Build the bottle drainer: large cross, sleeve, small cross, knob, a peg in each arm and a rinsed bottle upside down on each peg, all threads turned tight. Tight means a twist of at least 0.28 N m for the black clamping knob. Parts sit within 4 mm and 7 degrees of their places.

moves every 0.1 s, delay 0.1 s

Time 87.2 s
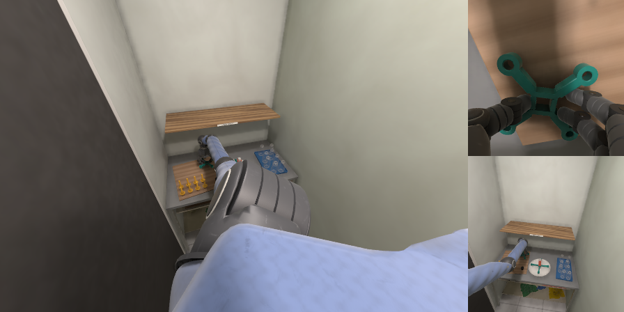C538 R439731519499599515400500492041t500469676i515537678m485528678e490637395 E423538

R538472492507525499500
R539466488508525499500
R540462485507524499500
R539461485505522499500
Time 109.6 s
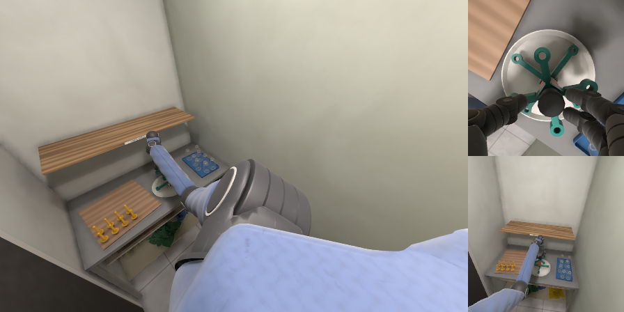C538 R372696463500600500494500600052t500462676i515537678m485536678e451657362 E423538

R502498499501452500500
R502498499500455500500
R502497500500455500500
R502498500501451499500
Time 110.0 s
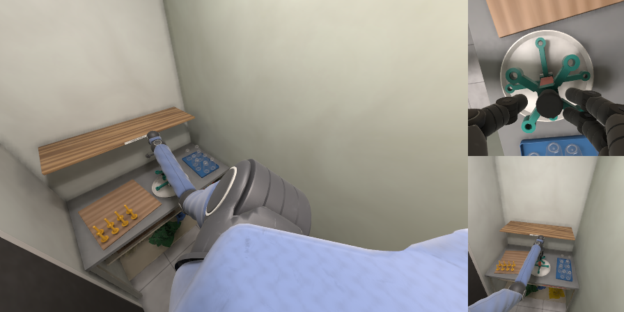C538 R372696463500600500436500577052t500462676i515537678m485536678e449657360 E423538

R502499500501448499500
R502498501500447500500
R501497501500448500500
R500498501500447499500
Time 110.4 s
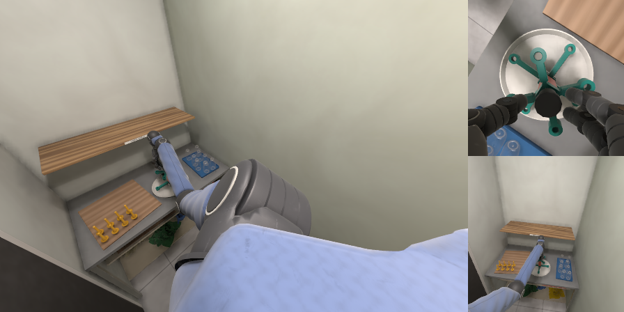C538 R373696463500600500400500508052t500462676i515537678m485536678e446656359 E423538

R501498501500447499500
R501497501500448500500
R500497500500448500500
R499498499500447499500
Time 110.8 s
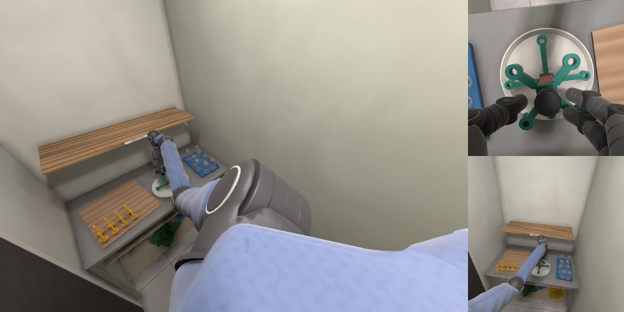C538 R372696464500600500434500425052t500462676i515537678m485536678e440651360 E423538

R499497500501447499500
R500498499500448500500
R500498499500448500500
R499497498500447499500
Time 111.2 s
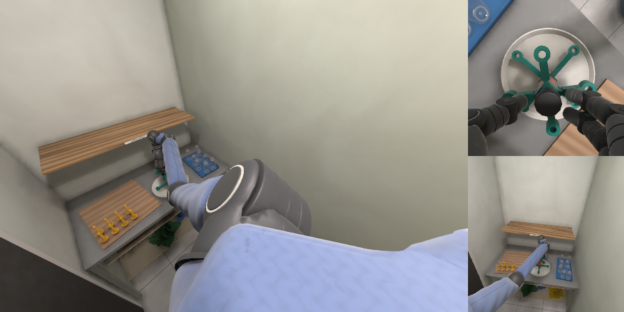C538 R372697464500600500500500400052t500462676i515537678m485536678e437647363 E423538

R499497498500452499500e498483516
R499497497500463500500e504493511
R501497497500476499500e507498508
R501496498500490500500
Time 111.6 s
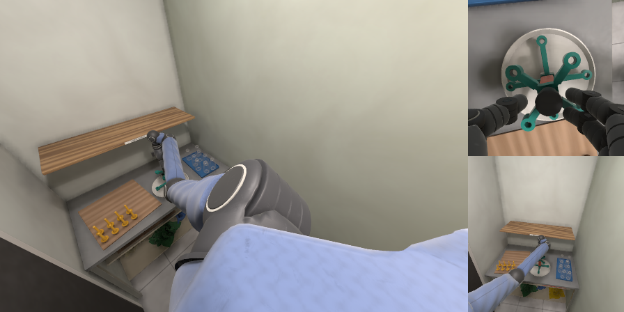C538 R371697464500600500561500421052t500462676i515537678m485536678e434642365 E423538

R501497498500498500500
hold
hold
hold
hold
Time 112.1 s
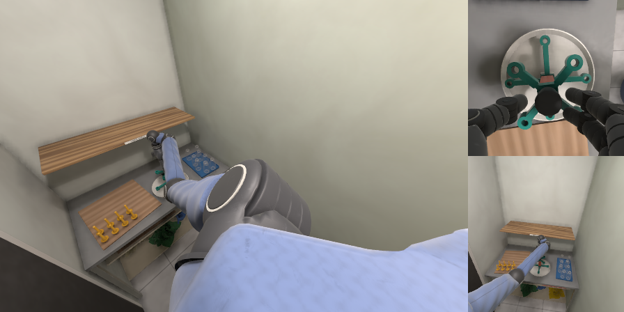C538 R371696464500600500565500424052t500462676i515537678m485536678e434642365 E423538

R501496498
hold
hold
R501497497
hold
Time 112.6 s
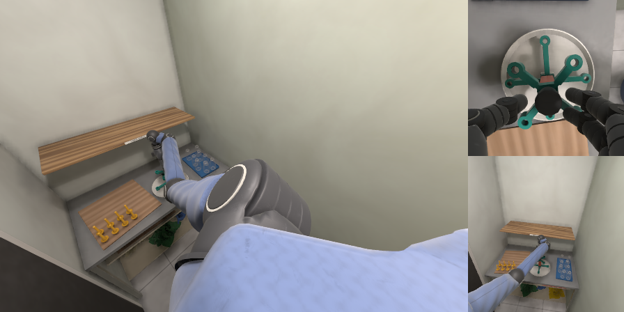C538 R371696464500600500565500424052t500462676i515537678m485536678e434642365 E423538

Rt500504500i500495500m500496500
R502498497m500495500
R504498496t500504500i500495500m500495500
Rt500504500i500495500m500495500e508502504
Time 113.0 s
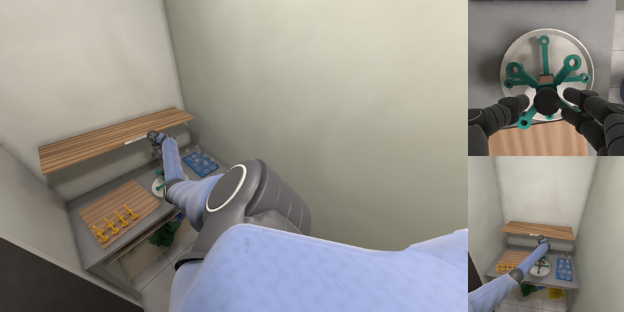C538 R372696463500600500565500424045t500466676i515533678m485532678e433643364 E423538

Rt500504500i500495500m500495500
Rt500504500i500495500m500495500
Rt500499500i500495500m500495500
Ri500495500m500495500
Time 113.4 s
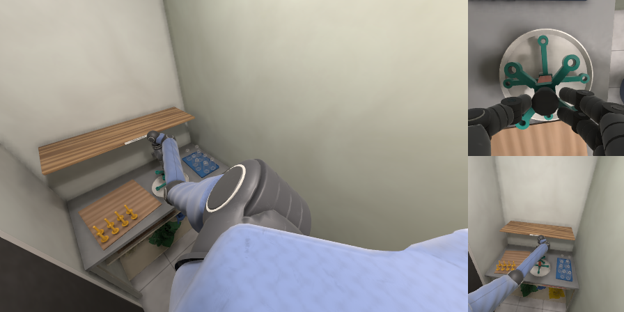C538 R372696463500600500565500424036t500469677i515527678m485527678e434644363 E423538

Ri500495500m500495500
Ri500495500m500495500
R501498498500502500500i500494500m500499500
R501498499500513501500t500507498i500495498m500495498
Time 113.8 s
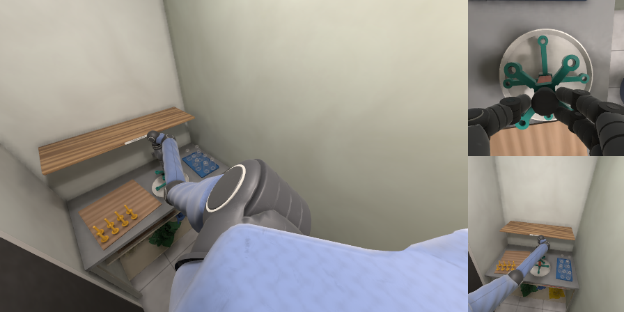C538 R372696463500600500564500423033t500467676i515522679m485523679e434644363 E423538

R500499499500526501500t500518495i500488495m500487495
R500500498500540500500t500527490i500480491m500479491
R501500498500551500500t500527489i500478491m500477491
R501501498501554501500t500527489i500478491m500476491
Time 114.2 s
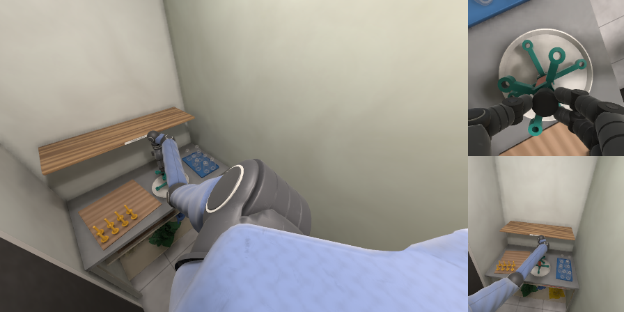C538 R372697463500600499522499402027t500471675i515520677m485521677e436647362 E423538

R502501498501555501500
R502501497500555501500
R502501497500555501500m500477491
R503501497500556500500
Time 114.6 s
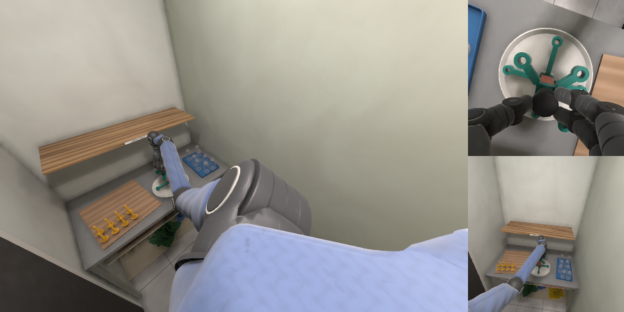C538 R372697464500600500441500419027t500471675i515520677m485521678e442653360 E423538

R503501496500555500500
R503501496500555500500
R503501495500554500500
R503501495499549501500
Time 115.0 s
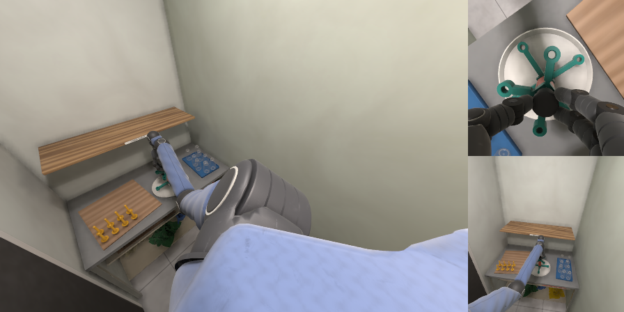C538 R372697463500600500400500490027t500472675i515520677m485522678e447656359 E423538

R503501494499545501500
R502501494500544500500
R502501494499549499500
R501501494499553500500
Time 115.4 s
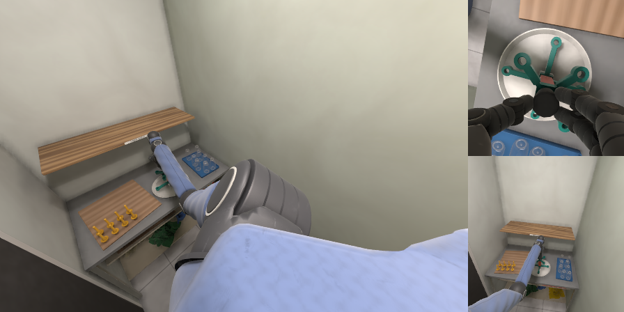C538 R372697463499600501419499558027t500473675i515521678m485522678e450658360 E423538

R500502495499555500500
R500502494499555500500t500525491i500476491m500474490
R499502494499556500500
R499502495499556500500
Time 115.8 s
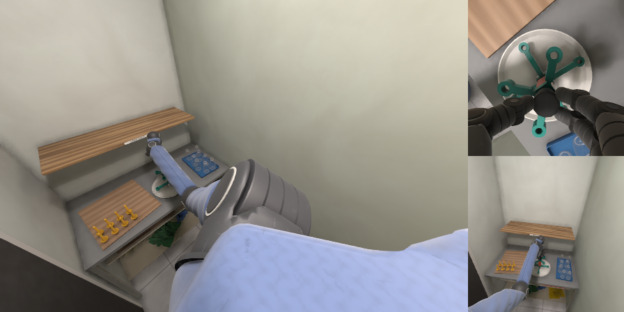C538 R372697463500600501490499599027t500473675i515522678m485523678e451656363 E423538

R499502495498555500500
R498502495498556501500
R498502495499555501500
R498502495499555500500t500525490i500476491m500475491
